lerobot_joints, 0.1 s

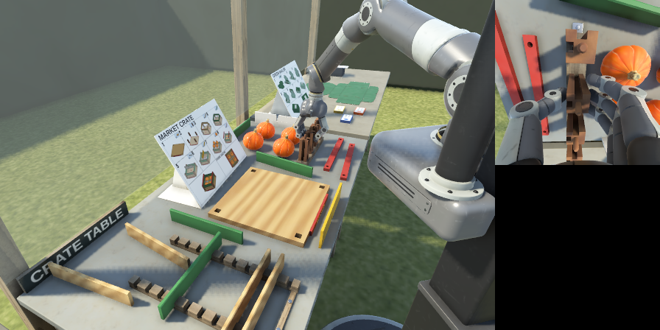R joints -2 68 3 64 -15 55 -64, 760 48 103, 3 4 -100, 61 79 5, 32, tips 0 -29 176, 30 25 178, 0 27 178, -30 25 178. Torso joints 917. Base. Camera -393 551 677, 85 -16 -51, -19 -98 -2
{"j1.pos": -1.6, "j2.pos": 68.0, "j3.pos": 2.8, "j4.pos": 63.6, "j5.pos": -14.9, "j6.pos": 54.5, "j7.pos": -63.9, "grip.pos": 21, "thumb_x.pos": 0.0, "thumb_y.pos": -28.7, "thumb_z.pos": 175.7, "index_x.pos": 30.3, "index_y.pos": 24.6, "index_z.pos": 177.6, "middle_x.pos": 0.0, "middle_y.pos": 26.6, "middle_z.pos": 178.1, "ring_x.pos": -30.3, "ring_y.pos": 24.7, "ring_z.pos": 177.6, "t1.pos": 917.3, "forward.pos": 0.0, "left.pos": 0.0, "turn_left.pos": 0.0}

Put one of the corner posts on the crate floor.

{"j1.pos": -1.6, "j2.pos": 68.1, "j3.pos": 2.8, "j4.pos": 63.8, "j5.pos": -14.9, "j6.pos": 54.1, "j7.pos": -63.8, "grip.pos": 9, "thumb_x.pos": 0.0, "thumb_y.pos": -2.7, "thumb_z.pos": 164.7, "index_x.pos": 30.3, "index_y.pos": 11.6, "index_z.pos": 173.6, "middle_x.pos": 0.0, "middle_y.pos": 10.6, "middle_z.pos": 173.1, "ring_x.pos": -30.3, "ring_y.pos": 11.6, "ring_z.pos": 173.6, "t1.pos": 917.3, "forward.pos": 0.0, "left.pos": 0.0, "turn_left.pos": 0.0}
